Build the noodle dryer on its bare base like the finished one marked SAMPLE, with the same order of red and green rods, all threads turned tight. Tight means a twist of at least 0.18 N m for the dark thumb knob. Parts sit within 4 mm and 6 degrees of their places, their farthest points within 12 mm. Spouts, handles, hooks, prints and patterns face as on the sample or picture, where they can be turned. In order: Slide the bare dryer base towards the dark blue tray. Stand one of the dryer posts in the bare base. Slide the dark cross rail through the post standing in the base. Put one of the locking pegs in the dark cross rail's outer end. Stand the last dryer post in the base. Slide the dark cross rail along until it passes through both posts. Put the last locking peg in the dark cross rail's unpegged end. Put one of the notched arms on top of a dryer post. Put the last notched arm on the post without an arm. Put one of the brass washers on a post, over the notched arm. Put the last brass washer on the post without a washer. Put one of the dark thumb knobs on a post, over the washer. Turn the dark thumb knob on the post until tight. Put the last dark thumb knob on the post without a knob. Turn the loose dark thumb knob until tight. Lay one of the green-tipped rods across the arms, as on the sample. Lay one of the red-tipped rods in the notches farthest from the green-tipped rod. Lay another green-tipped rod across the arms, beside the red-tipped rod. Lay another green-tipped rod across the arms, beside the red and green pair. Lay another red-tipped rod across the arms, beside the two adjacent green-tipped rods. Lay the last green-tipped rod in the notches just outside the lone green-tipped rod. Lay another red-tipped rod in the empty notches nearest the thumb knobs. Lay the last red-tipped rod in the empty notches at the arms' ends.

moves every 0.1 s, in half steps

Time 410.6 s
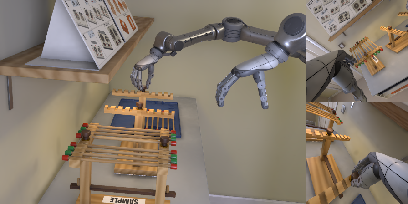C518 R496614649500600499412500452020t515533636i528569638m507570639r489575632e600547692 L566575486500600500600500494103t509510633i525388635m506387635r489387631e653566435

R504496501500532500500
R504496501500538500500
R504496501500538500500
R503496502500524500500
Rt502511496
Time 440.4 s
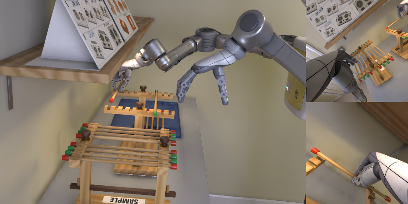C518 R467612622480598501402480507000t517541635i517562635m507548572r489544564e568561683 L539575490500600500600500493103t509510633i525388635m506387635r489387631e626566438

R483522475500496503500
R495516494
hold
R503498502499498502500
hold
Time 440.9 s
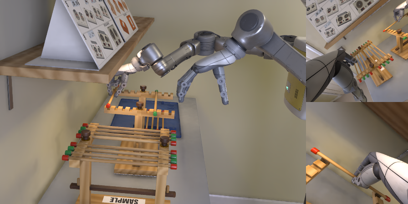C518 R465615618479598501402479505000t517541635i517562635m507548572r489544564e566564678 L539575491500600500600500493103t509510633i525388635m506387635r489387631e626566438

R503498502
hold
hold
hold
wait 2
R505498504
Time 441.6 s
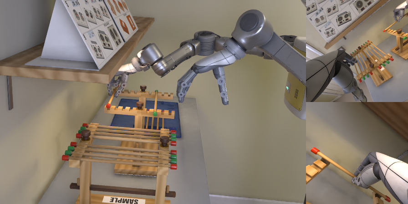C518 R465615618479598501402479504000t517541635i517562635m507548572r489544564e566564678 L539575490500600500600500493103t509510633i525388635m506387635r489387631e626566438

hold
R504496505
hold
hold
hold
R502502507
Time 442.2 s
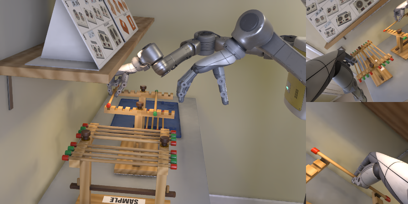C518 R465615618479598501402479504000t517541635i517562635m507548572r489544564e567564679 L539575490500600500600500493103t509510633i525388635m506387635r489387631e626566438

R505506511503500500500
R505510511
R502512507
R502514504
R503512502
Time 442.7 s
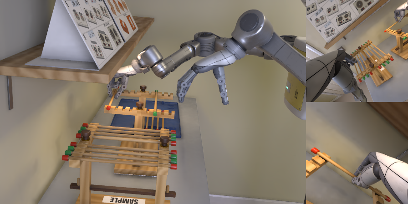C518 R465617620479598502402479504000t517541635i517562635m507548572r489544564e567566679 L539575490500600500600500493103t509510633i525388635m506387635r489387631e626566438

R504508498
R504504495
hold
R503498500
hold
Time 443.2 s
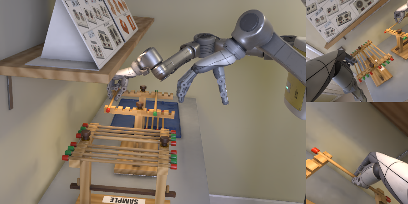C518 R465620619479598502402479504000t517541635i517562635m507548572r489544564e567567679 L539575490500600500600500493103t509510633i525388635m506387635r489387631e626566438

hold
hold
hold
hold
hold
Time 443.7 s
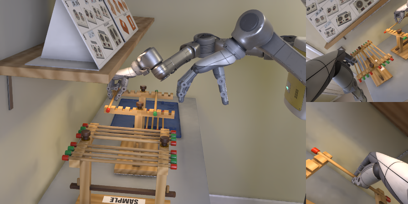C518 R465619619479598502402479504000t517541635i517562635m507548572r489544564e566567678 L539575490500600500600500493103t509510633i525388635m506387635r489387631e626566438

Rt500503499i500497499
Rt500501500i500499500
Rt500499500i500501500
hold
Rt500499500i500501500
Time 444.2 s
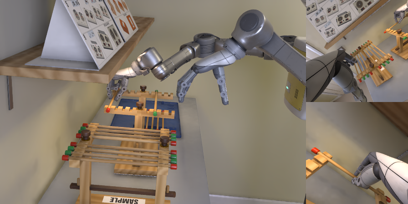C518 R465619619479598502402479504001t517539635i517564635m507548572r489544564e566567678 L539575490500600500600500493103t509510633i525388635m506387635r489387631e626566438

Rt500499500i500502500
Rt500498500i500503500
Rt500497500i500502500m500500501r500500501
Rm500500502r500499504
Ri500499500r500499506
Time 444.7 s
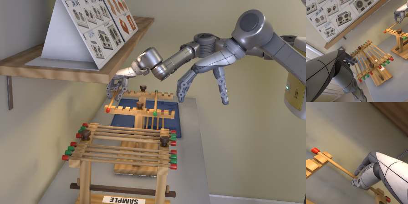C518 R465619619479598502402479504005t516536635i517566635m507548574r489544566e566567678 L539575490500600500600500493103t509510633i525388635m506387635r489387631e626566438

R503494502m499500502
R506486502m499500502r500500503
R508474503i499500500m500500502r500500502
R508460506m500500502
R515462526500502497500m500500502e504470515 Le494500501
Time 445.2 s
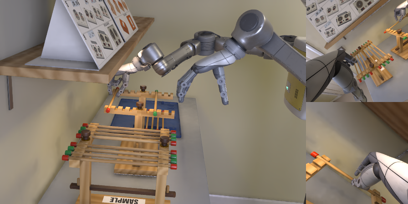C518 R466614619479598502402479504005t516536635i517566636m507548577r489543571e567564680 L539575490500600500600500493103t509510633i525388635m506387635r489387631e626566438

R526476556499502492500m500500502
R536488583499500487500m500500502
R542496598501500486500m500500502
R545498605501500486500e536476569
R546500603499500484500m500499501
